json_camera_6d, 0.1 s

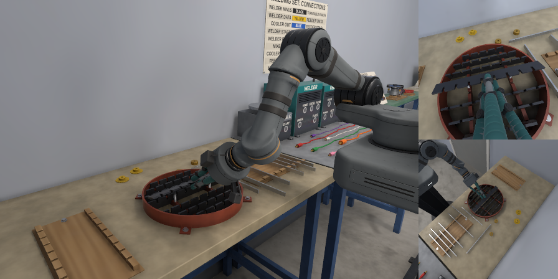R -38 130 849, -52 41 75, 44 -62 64, 14. Base. Camera 440, -1 -95 -30
{"arm": {"position": [-0.038, 0.130, 0.849], "rotation": [-0.730, -0.669, -0.142, 0.445, -0.622, 0.644], "gripper": 0.014}, "base": [0.000, 0.000, 0.000]}

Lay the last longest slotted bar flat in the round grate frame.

{"arm": {"position": [-0.037, 0.134, 0.850], "rotation": [-0.737, -0.662, -0.134, 0.440, -0.621, 0.648], "gripper": 0.000}, "base": [0.000, 0.000, 0.000]}
